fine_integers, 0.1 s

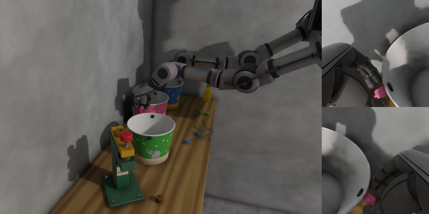R 747 -103 143, 6 13 -99, 100 4 7, 26, tips 15 26 124, 22 68 125, 5 67 125, -11 40 66, -27 38 59. L 748 118 142, 7 -12 -99, -100 -6 -6, 26, tips 15 -26 124, 22 -67 125, 5 -67 125, -11 -40 66, -27 -38 60. Base. Camera 357 1129 627, 26 -87 -41, -95 -30 4
74654,-10333,14328,-21409,-22320,-2102,2616,1521,2618,12433,2232,6763,12512,500,6704,12491,-1134,4041,6591,-2703,3752,5944,74799,11807,14235,22454,-21278,2084,2575,1537,-2640,12435,2228,-6721,12522,500,-6711,12490,-1132,-4021,6584,-2706,-3769,5952,0,0,0

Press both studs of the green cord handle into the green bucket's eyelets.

74497,-10736,16480,-21412,-22327,-2119,2623,1579,2571,12433,2268,6783,12513,500,6677,12492,-1154,4058,6534,-2731,3764,5928,74614,12302,16369,22448,-21274,2090,2614,1550,-2650,12436,2236,-6711,12523,500,-6775,12496,-1134,-4022,6601,-2738,-3781,5897,1,0,0
